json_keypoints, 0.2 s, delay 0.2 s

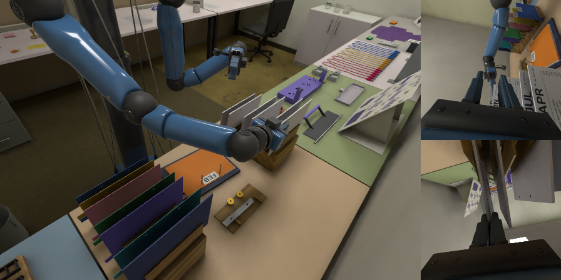R 654 192 218, -3 96 -26, -100 -2 6, 8. L 374 263 271, 58 -82 0, 0 0 -100, 32. Base. Camera 869 -364 656, -50 53 -68, 70 72 5
{"right": {"points": [658.2, 76.4, 249.8, 668.5, 192.4, 217.6, 640.4, 191.9, 219.2]}, "left": {"points": [305.1, 361.2, 270.2, 374.5, 263.2, 244.6, 374.3, 263.3, 296.4]}, "base": [0.0, 0.0, 0.000]}

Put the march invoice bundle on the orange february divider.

{"right": {"points": [661.2, 69.0, 290.2, 667.4, 184.9, 258.3, 647.5, 184.6, 259.4]}, "left": {"points": [305.0, 361.2, 270.2, 374.4, 263.2, 244.7, 374.2, 263.2, 296.5]}, "base": [0.0, 0.1, 0.000]}
